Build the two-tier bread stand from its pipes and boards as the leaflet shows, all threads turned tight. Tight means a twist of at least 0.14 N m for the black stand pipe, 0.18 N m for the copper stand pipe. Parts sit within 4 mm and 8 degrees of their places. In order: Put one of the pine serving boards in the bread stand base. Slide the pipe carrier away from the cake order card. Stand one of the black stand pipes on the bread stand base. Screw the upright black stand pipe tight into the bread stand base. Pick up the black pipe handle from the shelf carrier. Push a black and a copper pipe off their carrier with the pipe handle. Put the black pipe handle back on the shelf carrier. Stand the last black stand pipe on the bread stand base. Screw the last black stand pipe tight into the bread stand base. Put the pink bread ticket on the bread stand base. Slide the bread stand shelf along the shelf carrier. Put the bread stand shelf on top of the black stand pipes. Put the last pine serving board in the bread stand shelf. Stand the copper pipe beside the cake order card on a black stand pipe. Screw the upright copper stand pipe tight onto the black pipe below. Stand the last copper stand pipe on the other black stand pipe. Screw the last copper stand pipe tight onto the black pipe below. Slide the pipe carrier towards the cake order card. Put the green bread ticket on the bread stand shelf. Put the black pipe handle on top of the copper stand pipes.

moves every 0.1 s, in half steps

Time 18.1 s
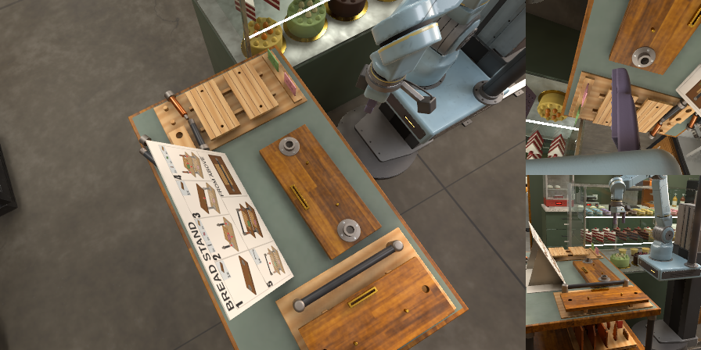C571 R552645336502600496455497411072e602570396

hold
B497500500
B488500500
B475500500
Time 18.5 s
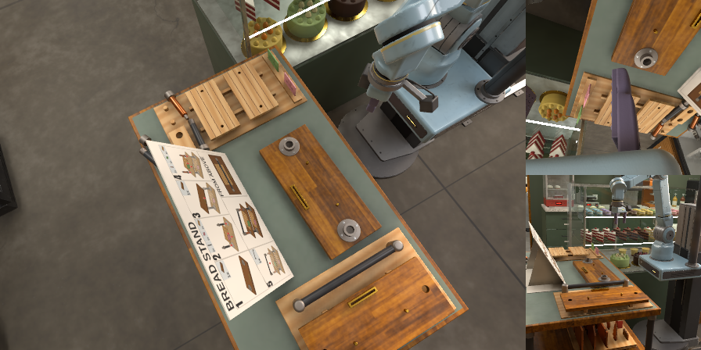C571 R554645338502600496455498411072e604570397

B463500500
B453500500
B446501500
B441501500
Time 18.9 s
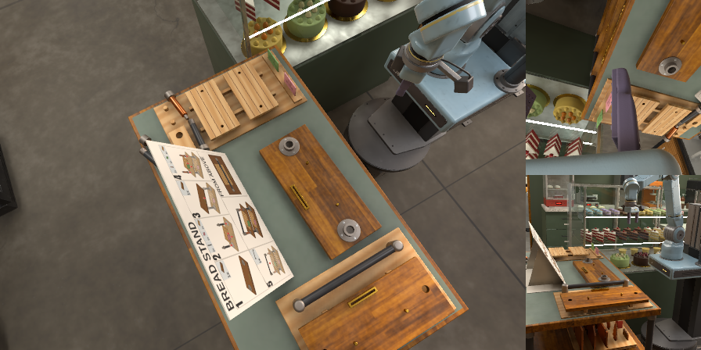C571 R573645348502600496455498411072e621570406

B438500499
B439500499
B442500500
B445500500
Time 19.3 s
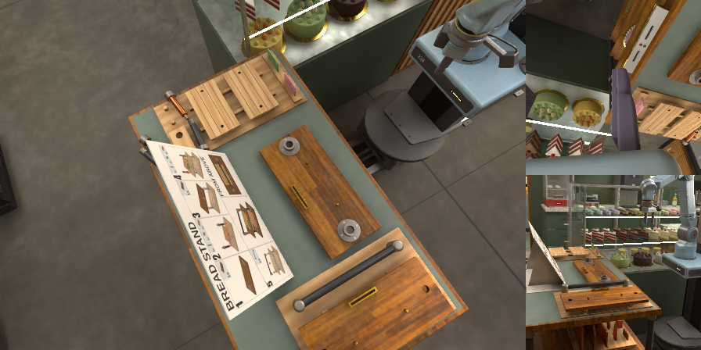C571 R597645361502600496455497411072e644570420

B454500500
B463500500
B473500500
B486500500
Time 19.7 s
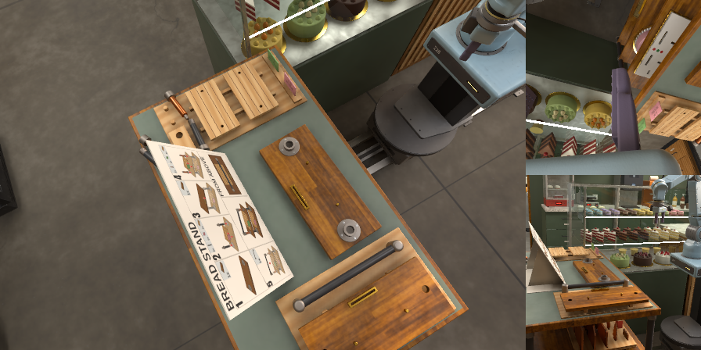C571 R610645369502600496455497411072e659570428

hold
hold
hold
hold
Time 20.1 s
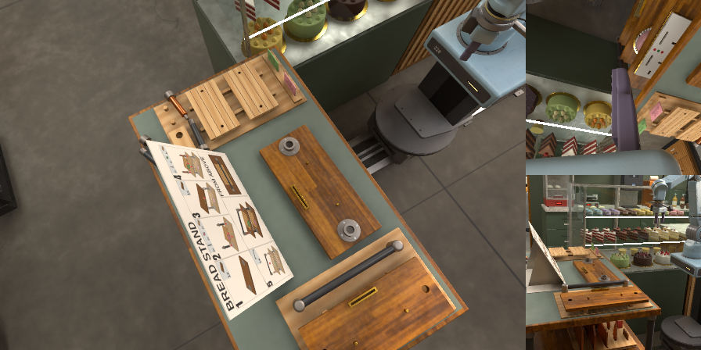C571 R609645368502600496455497411072e660570428

hold
R485502507504498505460
R465506514511496510460
R436512524518492516460
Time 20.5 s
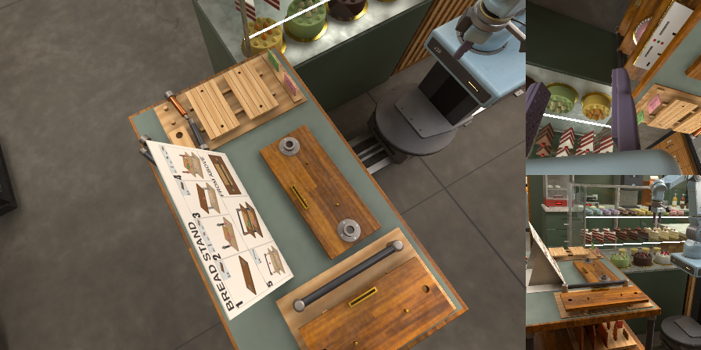C571 R604646371497600502457500410051e659570427

R413516535528488523469
R400516541532486527500
R395518541535484528500
R391518540537482527500
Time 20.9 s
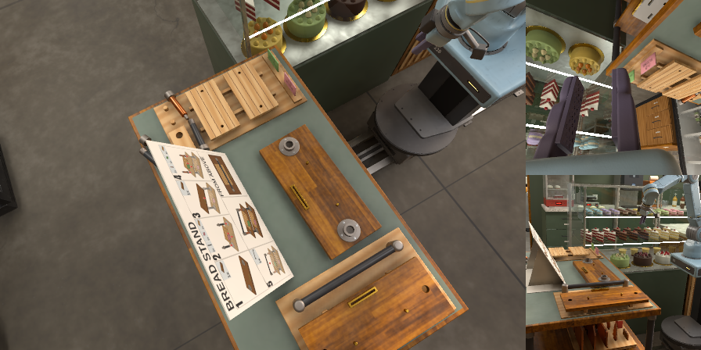C571 R582650379476594523466514407026e651574421

R390518539537480527500
R391518536538476527500
R390520532541472528500
R392524527543468527500
